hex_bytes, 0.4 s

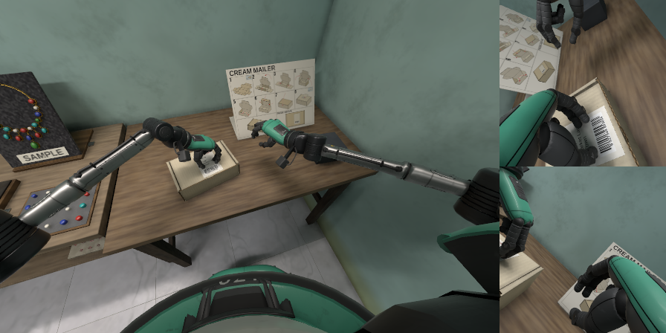R 37 432 459, -40 81 42, -56 -58 59, 23, tips 15 28 124, 24 65 126, 6 66 125, -10 40 66, -22 39 60. L -146 482 387, -2 100 -2, -79 -3 -61, 35, tips 15 -21 125, 23 -71 125, 6 -70 124, -10 -40 66, -21 -39 60. Base. Head -7 49. Camera 570, 1 79 61, 100 -1 0

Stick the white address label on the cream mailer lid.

7FB7FF7F7800800800C3680080080080080080080080080080080080080080080080280078680080080099F8008008008057F38057FD7E480B800800800800800800800800800800800
